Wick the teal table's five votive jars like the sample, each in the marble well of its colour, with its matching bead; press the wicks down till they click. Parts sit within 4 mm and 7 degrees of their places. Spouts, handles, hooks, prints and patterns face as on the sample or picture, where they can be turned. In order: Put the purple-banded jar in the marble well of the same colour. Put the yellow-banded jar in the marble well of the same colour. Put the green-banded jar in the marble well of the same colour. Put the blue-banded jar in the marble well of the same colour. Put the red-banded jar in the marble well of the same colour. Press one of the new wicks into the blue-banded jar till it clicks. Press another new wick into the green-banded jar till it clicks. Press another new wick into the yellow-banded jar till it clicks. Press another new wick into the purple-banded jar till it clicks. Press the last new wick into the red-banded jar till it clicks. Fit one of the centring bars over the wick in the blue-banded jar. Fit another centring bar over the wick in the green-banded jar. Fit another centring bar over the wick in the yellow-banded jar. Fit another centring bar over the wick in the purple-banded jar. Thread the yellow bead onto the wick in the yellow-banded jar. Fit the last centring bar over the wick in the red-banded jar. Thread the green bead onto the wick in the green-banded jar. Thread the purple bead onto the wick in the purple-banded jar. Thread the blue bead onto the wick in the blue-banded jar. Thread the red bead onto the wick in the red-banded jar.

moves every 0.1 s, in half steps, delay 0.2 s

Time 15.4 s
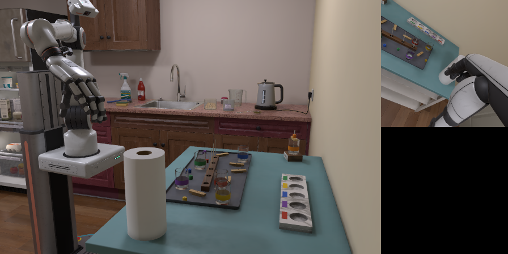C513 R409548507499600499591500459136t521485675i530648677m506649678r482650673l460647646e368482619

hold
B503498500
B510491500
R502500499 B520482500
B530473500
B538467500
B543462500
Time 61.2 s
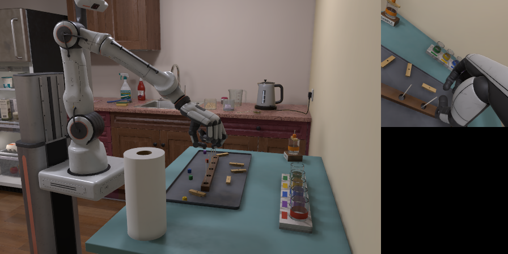C513 R517589541510599496595490471005t525547654i526585657m509562605r486557594l470555585e387482562

R500522503
R500542506
R500552506
R501542502t500503500i500497500
R500524500t499505500i500495500
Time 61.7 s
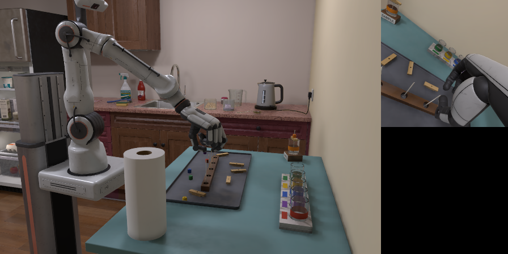C513 R517595542509600497595490471005t525547655i526586657m509562605r486557594l470555585e391482561

R497506500i500495500
Rt500504500i501495500
R499498498t500503500i500495500
Rt500503500i500495500
Rt500504500i500495500
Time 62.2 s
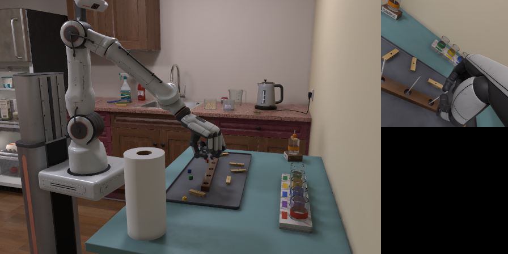C513 R517600543509600497595490471000t524553655i526579657m509562605r486557594l470555585e393482561

Rt500504500
Rt501501499i501497498
Rt501505496i501493495m500500497r500501497l501501497
Rt501509494i502490493m500500495r500500496l501501496
Rt501510495i502490494r500500496
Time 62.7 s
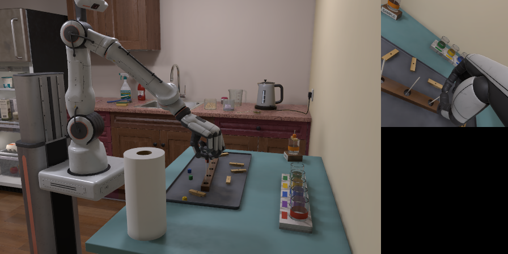C513 R518600543509600497595490471000t524556655i526576658m509562605r486557594l470555585e393482561

R499496498t502510495i502490495m500500495r500500496l501501496
R499478498m500500496r500500496
R503458497m500500496r500501496l500501497
R524450485m500500496r500501496l500500497
R550456469m500500496r499501496l500501497
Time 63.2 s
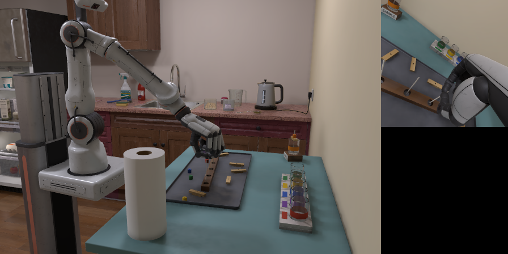C513 R518598542509600497595490471000t524556654i527574656m509562597r486557587l470557579e392482561

R575466453m500500496r499501496l500501497
R592472441m500501496l500501497
R598474436r500502498
R599474435m500502498r500502498l500501498
R599474435
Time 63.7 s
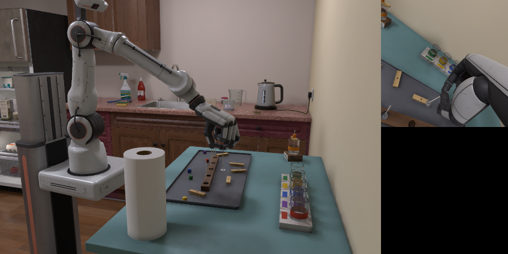C513 R533587533509600497595491471000t524556654i527574656m510562591r486559581l469559574e403482559

R599474435
R598472436
R598472433
R599476435
R599480435
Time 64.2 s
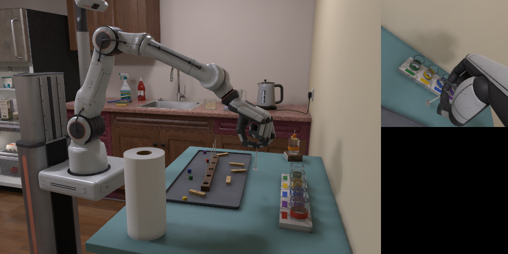C513 R561581516508600497595492471000t524556654i527574656m510564589r486560579l469560572e428489551

R593492440
R581506447
R553534463
R525558479
R506566492
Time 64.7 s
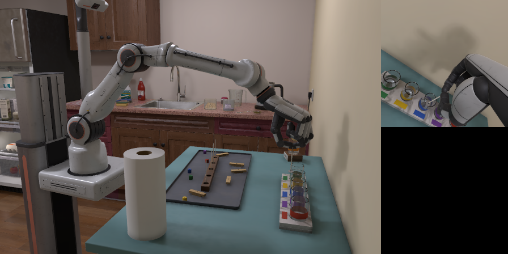C513 R588579499508600497595492471000t524556654i527574656m510564589r486560579l469560572e453507540

R499560498
R497536500
hold
hold
hold
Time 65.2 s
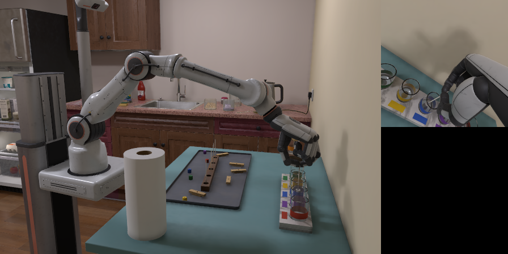C513 R590593497509600497595491470000t524556654i527574656m510564589r486560579l469560572e455510539

hold
R496508501
R493518501
R493524501
R494522500
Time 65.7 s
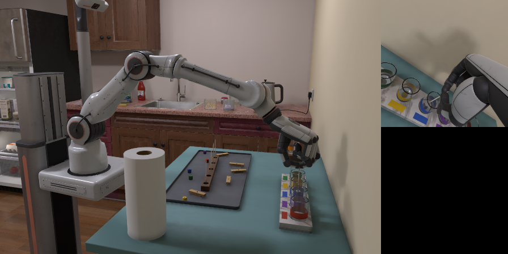C513 R589594498509600496595490470000t524556654i527574656m510564589r486560579l469560572e455510539

R497520500
R499514498
R497510500
hold
hold
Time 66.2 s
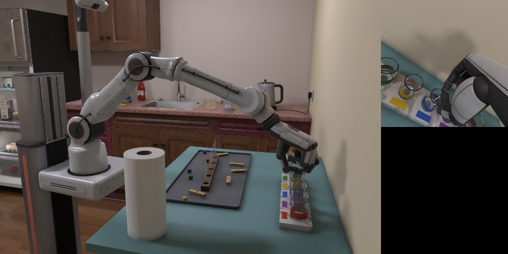C513 R589599497510599496595490470000t524556653i527574656m510564589r486560579l469560572e456510539

R497498500
R497490500
R497490500
hold
hold
hold
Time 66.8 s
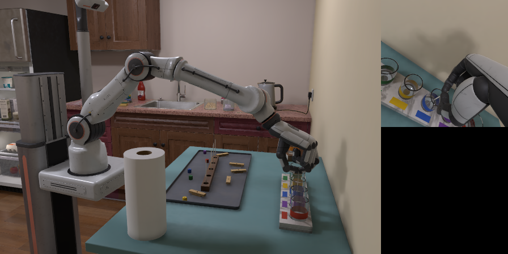C513 R589598497509600496595490470000t524556653i527574656m510564589r486560579l469560572e456510539

R497500500
R497502500t502508496i501493496r500501500
Rt501503499i501497499
Rt500499500i500501500r500499500
R497496500t500499500i500501500r500499500
Rt500498500i500502500
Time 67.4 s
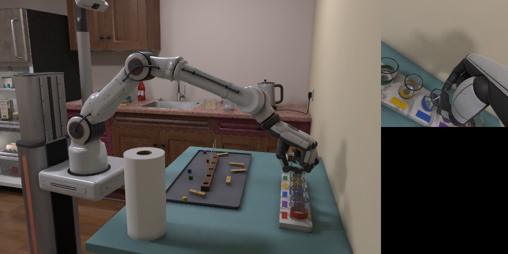C513 R589598497509600496595490470000t524556654i527575656m510564589r486561580l469560572e456510539

R497494500t500498500i500502500
R497492500t500494500i499507499m500499502r500500502l500499502
R497474500t500493500i498509499m500499508r500499502
R495458504t500496500i499507500m499499508r500498508l501497507
R481448521m499500509r500498506l501498504
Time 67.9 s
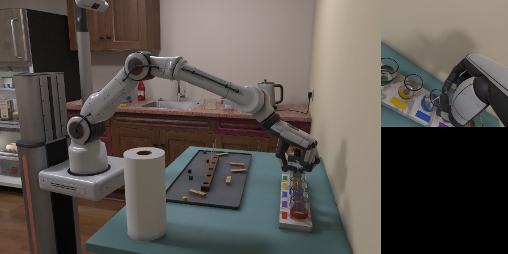C513 R589597497509600496595490470000t524552654i526579656m510564589r486560580l469559572e456510539

R462452545m499502505l501498507
R443466569m500500503r500500503l501499506
R430482585m500500503
R425494594r500500503
R423500596m500500503r499500503l500500501
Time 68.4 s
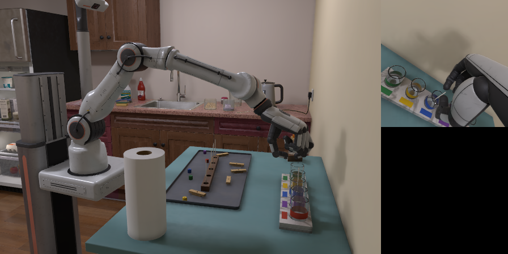C513 R582586506510599496595489470006t524548654i526586656m509564601r486557588l469556582e447501544

R424504593m500499502r499500503
R422504594m500499502r500500503
R425502594
R422502597
R423504596
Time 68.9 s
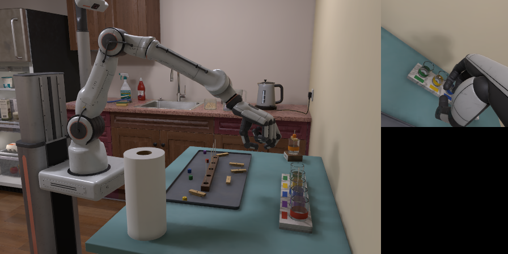C513 R562586532511599496595489470005t524548654i526586656m509562605r486557593l469556584e427488555

R422504597
R422504597
R424504593503498503500
R424504593
R430504588
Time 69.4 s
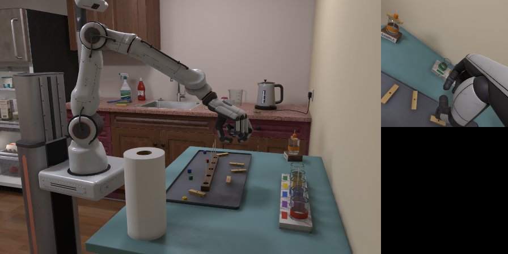C513 R542587557511599496595489471005t524548654i526586656m509562605r486557594l469556584e408483561

R443510572
R459514550
R478510526
R492504509
hold
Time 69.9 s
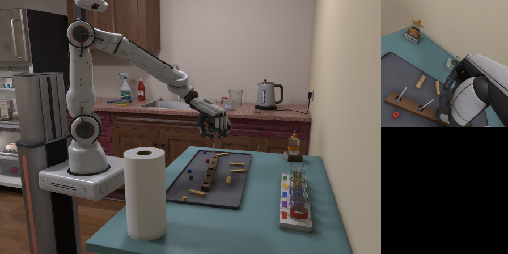C513 R525589578510599497595489471005t524548654i526586656m509562605r486557594l469556584e396482561

hold
hold
hold
R498520501
R500542503
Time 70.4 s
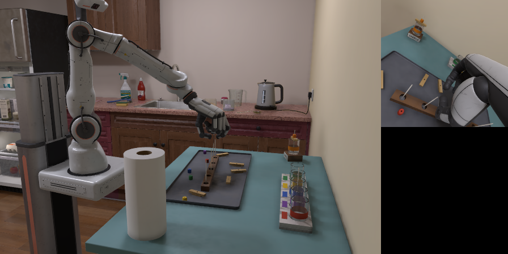C513 R525589580509600497595490471005t524548654i526586656m509562605r486557594l469556584e396482561

R500552503
R498544501t500502500i500498500
R497524500t500504500i500495500
hold
Rt500503501i500495500
